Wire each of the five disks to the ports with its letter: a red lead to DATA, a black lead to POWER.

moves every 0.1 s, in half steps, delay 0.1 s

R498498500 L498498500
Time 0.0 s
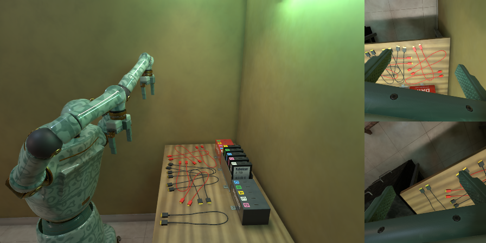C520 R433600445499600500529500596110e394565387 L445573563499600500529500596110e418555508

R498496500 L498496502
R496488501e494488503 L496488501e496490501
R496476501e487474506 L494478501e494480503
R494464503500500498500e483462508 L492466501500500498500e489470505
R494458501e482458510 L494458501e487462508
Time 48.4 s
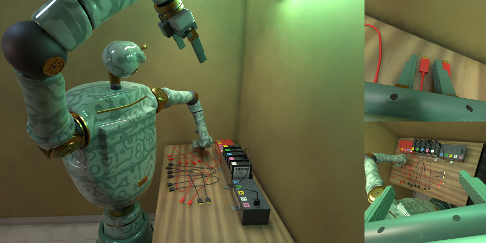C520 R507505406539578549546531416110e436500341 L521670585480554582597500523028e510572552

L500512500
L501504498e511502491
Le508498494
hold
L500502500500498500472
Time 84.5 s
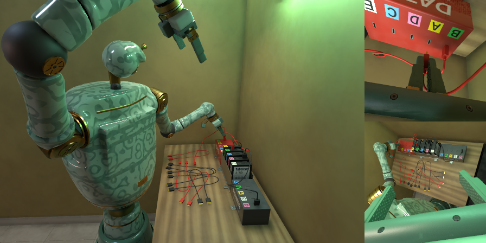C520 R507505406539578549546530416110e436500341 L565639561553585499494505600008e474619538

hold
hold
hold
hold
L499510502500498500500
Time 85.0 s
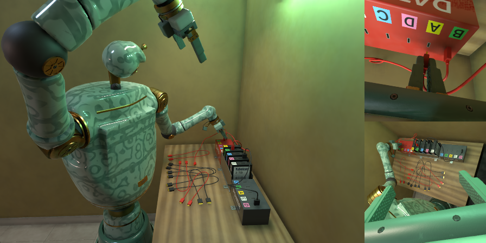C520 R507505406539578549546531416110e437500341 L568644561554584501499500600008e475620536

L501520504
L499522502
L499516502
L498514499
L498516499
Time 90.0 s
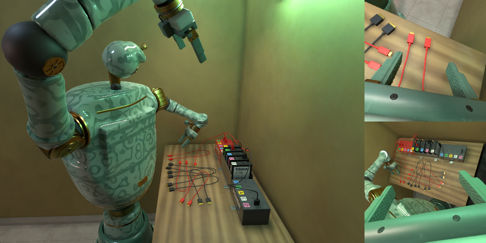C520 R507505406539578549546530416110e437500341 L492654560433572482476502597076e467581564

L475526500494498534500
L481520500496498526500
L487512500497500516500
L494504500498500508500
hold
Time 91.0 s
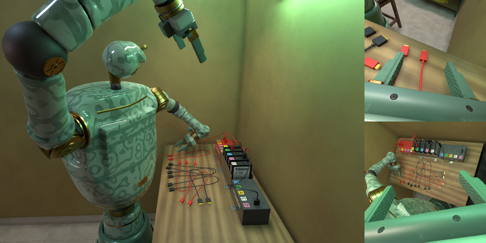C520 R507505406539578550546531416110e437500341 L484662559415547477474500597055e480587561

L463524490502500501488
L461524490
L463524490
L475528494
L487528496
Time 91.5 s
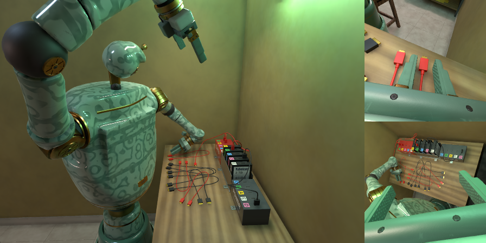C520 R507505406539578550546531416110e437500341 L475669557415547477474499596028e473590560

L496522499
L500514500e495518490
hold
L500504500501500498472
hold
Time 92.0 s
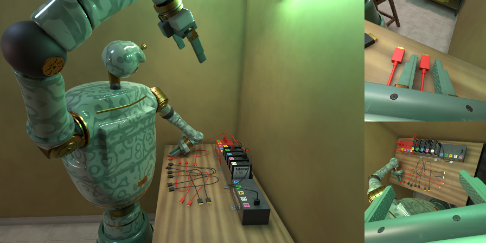C520 R507505406539578550546531416110e437500341 L474672557415547477474500597028e472595558

hold
hold
hold
hold
L499480502504496493500
L502458501511494487500
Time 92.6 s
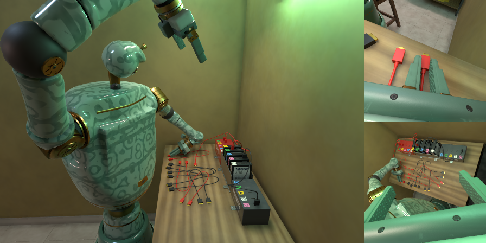C520 R507505406539578550546531416110e437500341 L474672556415547477474500597015e472595558

L507448498515490480500
L514452496518486476500e446450519
L522466496520482475500e440482504
L530482499521482473500e441504494
L532490498521484473500e443520486
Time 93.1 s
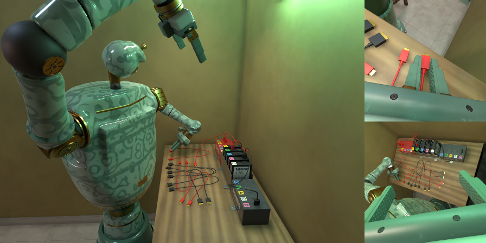C520 R507505406539578550546531416110e436499341 L477662556428565477464492593015e459584563

L530490497521484473500e449522484
L533490496522480476500e459518485
L537488497522478476500e464526480
L539488497520478475500e470524482
L539486497520478477500e477516486
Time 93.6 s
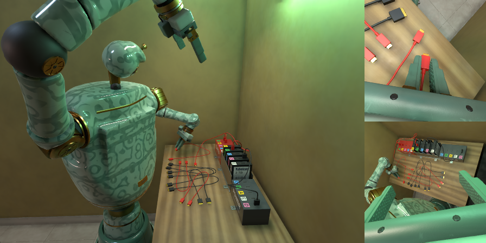C520 R507505406539578549546531416110e437500341 L487659555451585483444485581015e447589559

L540484498521478479500
L541484496521476479500
L545482497521476479500e494512492
L549478497521474481500e500526487
L554474496520472483500e512518495
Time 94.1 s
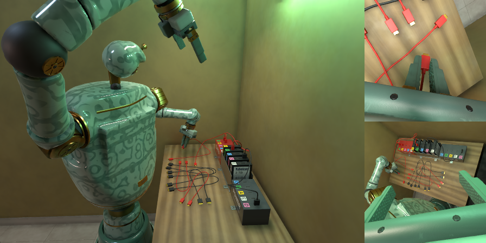C520 R507505406539578549546531416110e437500341 L499654555471595492425483564015e443592557

L558472495522472484500e523504505
L562470496522472484500
L564468495521472486500
L571468495521472486500
L579468496523472486500e569478520
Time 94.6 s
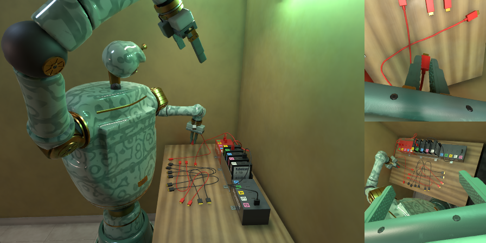C520 R507505406539578549546530416110e437500341 L513648554484599504411484542015e450592559

L592470493525474487500e584476518
L601472492525476487500e598472514
L606474489523480486500
L607472488521484488500
L607472488518488489500
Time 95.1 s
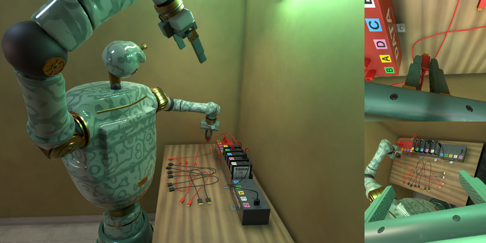C520 R507505406539578549546530416110e437500341 L540640552493597524402489516015e473584563

L607476488518488489500
L601498492521486486500
L591522497526484485500
L566536504523488486500
L542538505516494490500
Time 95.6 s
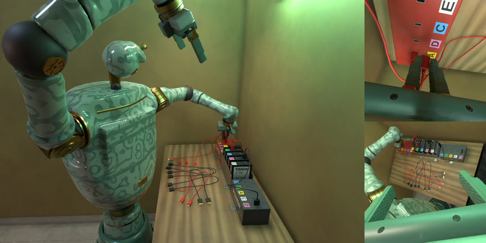C520 R507505406539578549546530416110e436500341 L566640549498590543400497501015e504566557

L516528503506498494500
L504510501
L497502501498500499500
L498500499
hold
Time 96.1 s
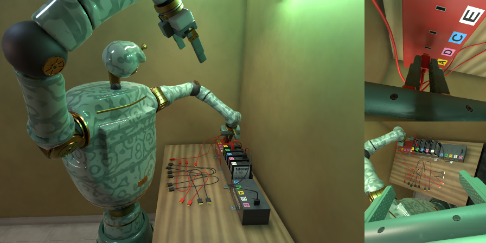C520 R507505406539578549546530416110e437500341 L569645550501588547400501500015e514557550

L496506499
L496514501501498503500
L496516501
L497514501
L497514501
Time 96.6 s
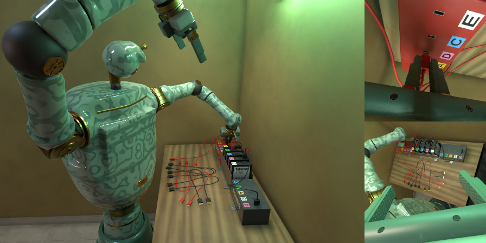C520 R507505406539578549546531416110e437500341 L569648550499588547400499499015e516556549

L500516500e514490488
L500518500e516490484
L498522499
L498524499
L498524499
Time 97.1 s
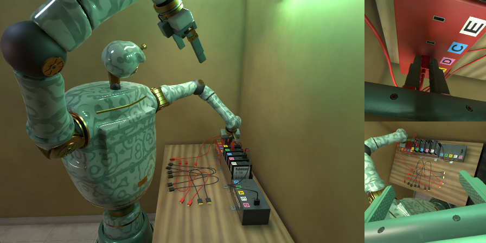C520 R506505406539578550546531416110e437500341 L569651550499587549400500499015e519555545

L497526501e506500494
Le503502497
hold
L497522501
L497510501e493498508
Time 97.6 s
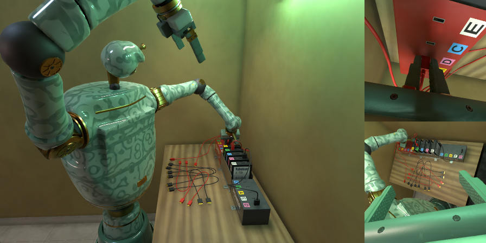C520 R506505406539578550546531416110e437500341 L569651550499587550400500499015e521554543

L497498501e489496513
L498496499
hold
hold
hold
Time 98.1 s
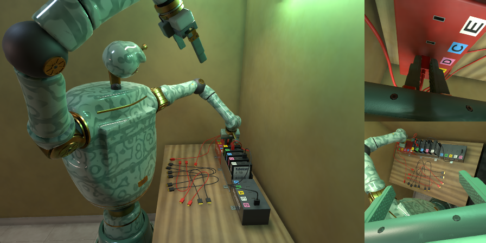C520 R507505406539578549546531416110e437500341 L569651550499588547400500499015e520553545

L500498500
hold
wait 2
L498498499500500500511
hold
hold
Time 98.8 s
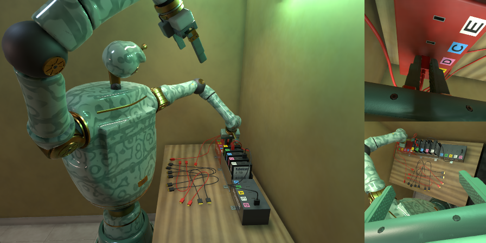C520 R507505406539578549546531416110e437500341 L569651550499588547400500499023e520553545

hold
hold
L499480491
L498454480
L494430467497500495500
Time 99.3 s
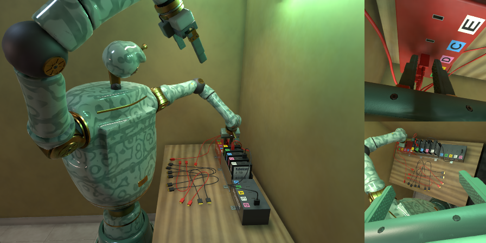C520 R507505406539578550546531416110e437500341 L569648549499588547400500499026e519553545

L489420455495500490500e434554557
L492442458496502486500e434582548
L500474475499502483500e459576525
L505494483501502484500e474556511
L505498491501502484500e461596504
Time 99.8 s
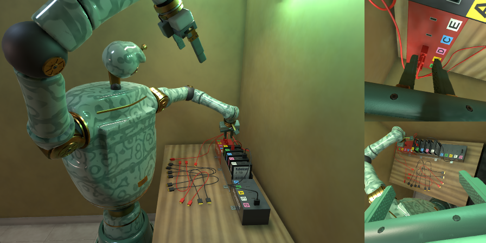C520 R507505406539578550546531416110e437500341 L568635540510589544401511500026e506565555

L507500485500502481500e451656482
L513510473496504474500e455646471
L520516464493508468500e461594477
L507524471483512474500
L488526479474516483500
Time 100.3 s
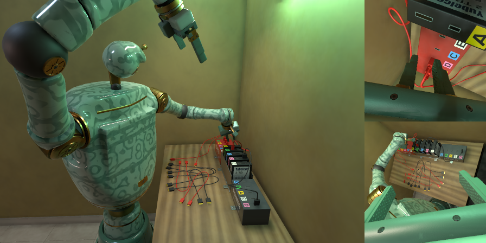C520 R507505406539578550546531416110e437500341 L571637534530587540405532503026e496594552

L469524490466516494500
L458520499465514504500
L451516503463512509500
L448514505465512512500
L446514506464510514500e447498508
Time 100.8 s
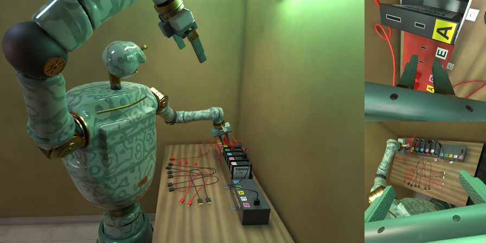C520 R507505406539578550546531416110e437500341 L562642533534594508406534504026e478603553

L445512508465510516500
L444510510465510516500
L444508510464510516500
L444508510464508516500
L445508508464506516540
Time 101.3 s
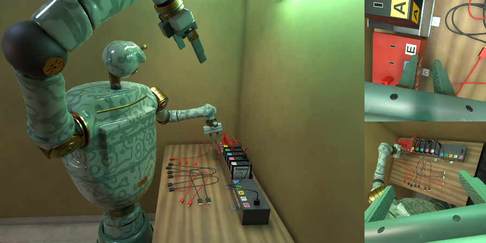C520 R507505406539578550546531416110e437500341 L548645535521594474403522504026e466603554

L447506508464506516540e478494504
L449504509464506516540e484494503
L449504509464506516512e486492504
L447508508464506516500e488492505
L445520508464504514500
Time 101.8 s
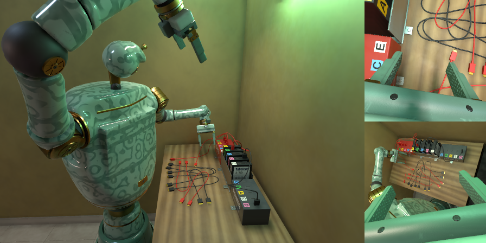C520 R507505406539578550546531416110e437500341 L534646537506583444401510504077e460601555

L445534508462504513500
L443550509462504513500
L444558510463504509500
L454550506470502507500
L467536504479502506500
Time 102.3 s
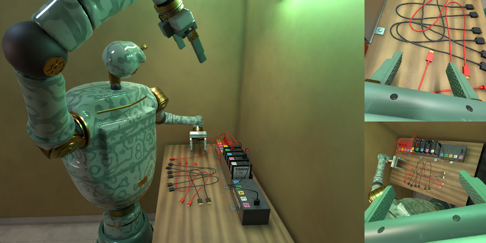C520 R507505406539578549546531416110e437500341 L520657540497560420400501505077e459602554

L483518501
L494506500
hold
hold
hold
hold
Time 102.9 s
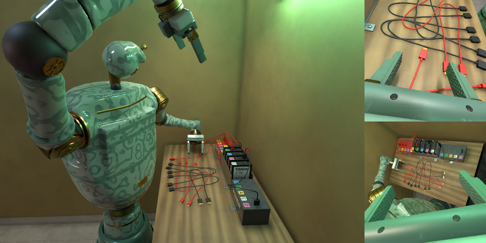C520 R507505406539578549546531416110e437500341 L516661540495554416400500506077e461604553

L502500501
hold
hold
L501500498500500500460
L500506487500504500460e503512490
L500514475500508500460
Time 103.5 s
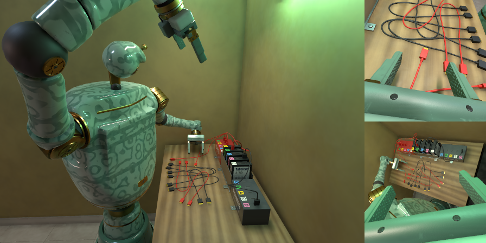C520 R507505406539578549546531416110e437500341 L517661540495555416400500506077e461604553

L498522466500512500481
L497526461500514500500
L498526460500516500500
L498526460500514500500
L498528474500508500500
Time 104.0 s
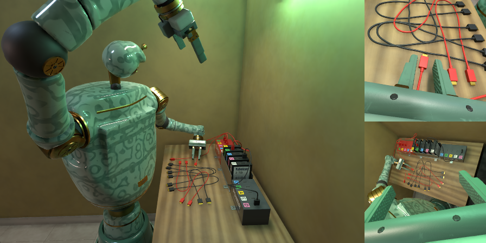C520 R507505406539578549546531416110e437500341 L516667531486554417401499517028e464609550

L498528487
L499522496
L500512500
L499504502
hold
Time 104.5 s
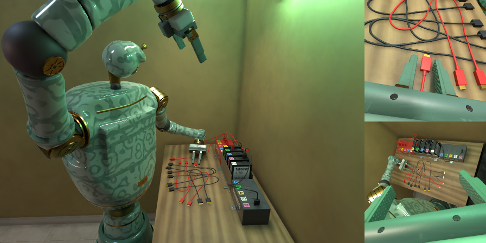C520 R507505406539578550546531416110e437500341 L516673528483554417402500520028e466612547

hold
L500502500500500500472
hold
hold
hold
hold
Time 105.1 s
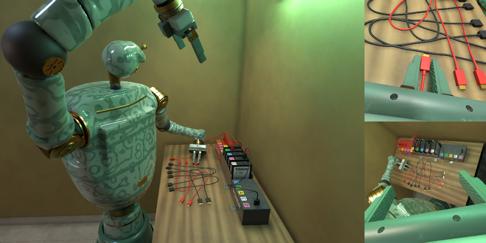C520 R507505406539578550546531416110e437500341 L516673528483554417402500520018e466612547

hold
hold
hold
hold
hold
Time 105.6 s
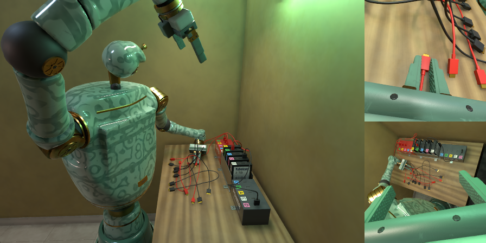C520 R507505406539578550546531416110e437500341 L516673528483554417402500520015e466612547

hold
hold
hold
L497478501502506492500e484496503
L497454501500510485500e473488512
L502438501499516477500e476482517
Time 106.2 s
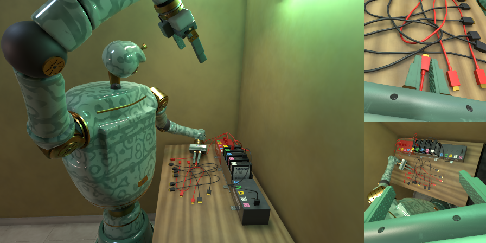C520 R507505406539578549546531416110e436500341 L516671528483554418402501521015e465612547

L506440500498520472500e483482515
L511452499498524468500e493488508
L511468499498524468500e499498502
L511474497498524468500e501502496
L511476497499522468500e501504496
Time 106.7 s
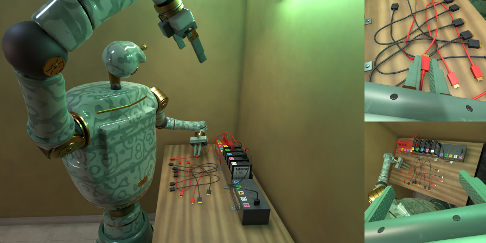C520 R507505406539578549546531416110e437500341 L518658528483558421411525538015e461609550

L513476498499524468500e503504497
L511476497499524470500e505504497
L513474498499524470500
L513474498499524470500
L513476498499526468500e505490510
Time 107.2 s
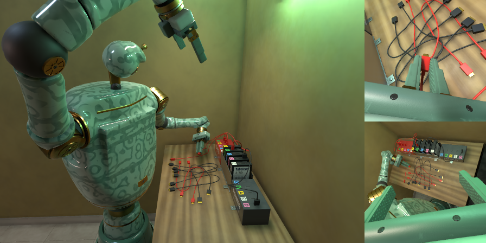C520 R507505406539578549546531416110e437500341 L521652527483563424432548555015e462609549

L513476498499526470500e505488510
L513474498499524470500e505486512
L513474498497524470500e503488509
L513474498499526470500
L513474498499526470500
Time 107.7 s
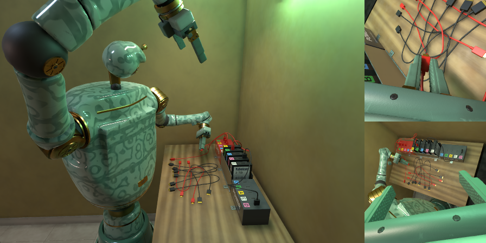C520 R507505406539578550546531416110e437500341 L525646526484567427462564567015e463607551

L513472498499526470500e506488508
L513472498499526470500
L515470498501526471500
L516470497501526471500e510488509
L516470497501526471500e510486509
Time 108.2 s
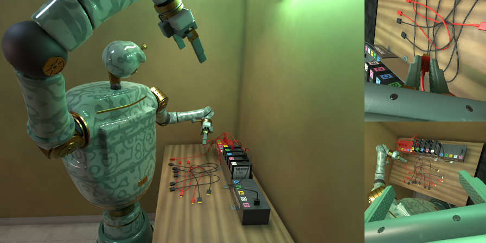C520 R507505406539578549546530416110e437500341 L529639526486571431497569572015e466605553

L516470497499526470500e511490506
L518468497499526470500e512486508
L518468497500528473500e513484511
L518464497502528473500
L520462498501528471500e518482510
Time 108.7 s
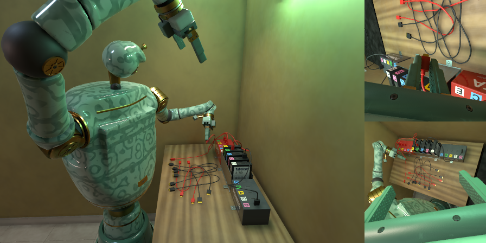C520 R507505406539578550546531416110e437500341 L533631525488575434533565568015e469601555

L520460498501528471500e517478512
L520462496502528473500
L523466495502528473500
L527474494502528473500e524486503
L530482493502528473500e525490502
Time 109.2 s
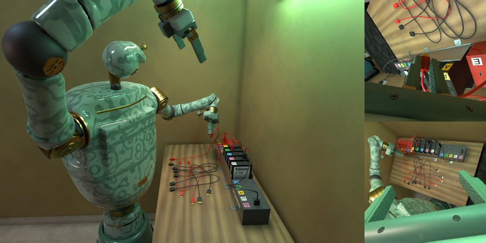C520 R507505406539578549546531416110e437500341 L539621524491578438564552557015e474597557

L532486493502528473500
L537484491502528473500
L543482489502528473500
L552478487502528473500
L562476484503530471500
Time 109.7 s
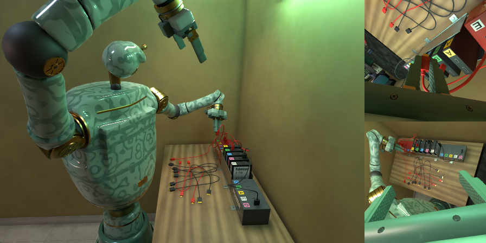C520 R507505406539578549546531416110e437500341 L547617522494581441585535539015e483595556

L562480484505530472500
L555492486504528474500
L545530491503526476500e536530465
L537566497503524478500e524558451
L526576498504520482500
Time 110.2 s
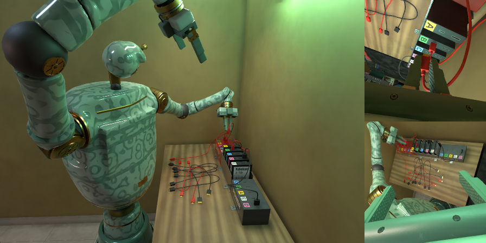C520 R507505406539578549546530416110e437500341 L563616518498584445599510513015e496595551

L515564498504514489500
L506536500502506494500
hold
hold
L498500499
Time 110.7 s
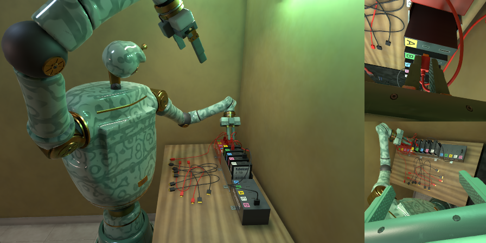C520 R507505406539578549546531416110e437500341 L567628518500584446600501502015e499604543

hold
L496508499501500498500
L494516500
L496518499499502497500
L498514499
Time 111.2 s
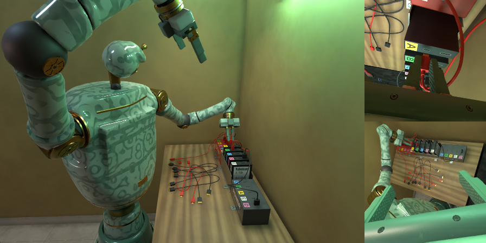C520 R507505406539578550546531416110e437500341 L566631518501585447600500502015e498606543

L500514500
L498518499
L499518497
L499522497
L499528497501500503500
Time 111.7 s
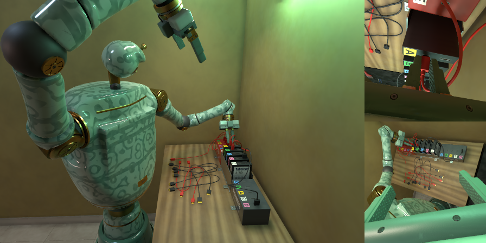C520 R506505406539578550546530416110e437500341 L566633518502584446600499502015e497608541

L499532497
hold
hold
hold
L499524497
L499514497
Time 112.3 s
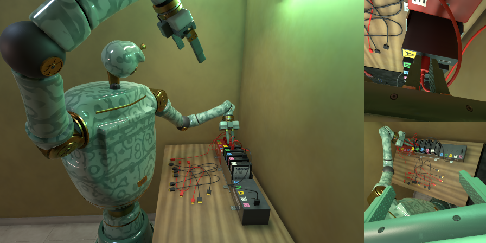C520 R506505406539578550546531416110e437500341 L566634518502584445600499502015e497609540

L499502497
L499498497
hold
hold
hold
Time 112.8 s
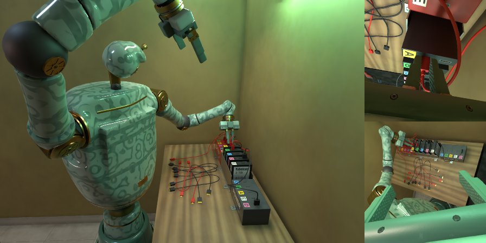C520 R507505406539578549546530416110e437500341 L566634518501585447600500502015e497608541

L498498499500500500511
hold
L499496502
L500478513
L500454527
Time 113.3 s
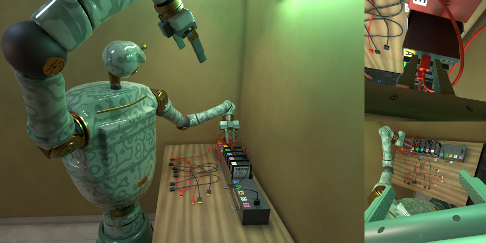C520 R507505406539578549546531416110e436500341 L566634518501585447600500502026e497608541

L498428541
L493414550502498501500
L473422552509494505500
L451442549518490510500
L428472536523486514500e439454548
